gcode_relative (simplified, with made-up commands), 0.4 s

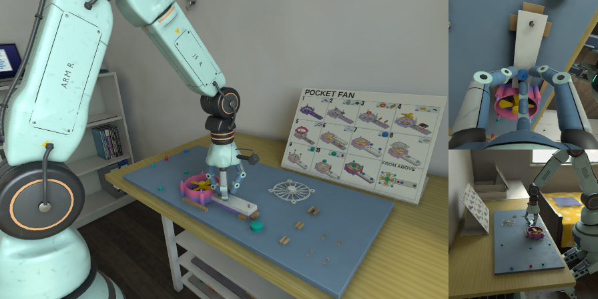R 363 -41 56, 0 1 -100, -93 36 1, 25, tips 0 -21 147, 18 10 147, -18 11 147. Base. Camera -111 -498 441, 67 64 -37, 67 -74 -6

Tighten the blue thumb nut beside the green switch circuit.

G91 G1 X0.0 Y0.0 Z0.4 A0.0 B0.0 C0.3 S14.4
M100 (thumb) 0.0 5.3 0.3
M100 (index) -4.9 -3.0 0.1
M100 (middle) 4.3 -2.6 0.1
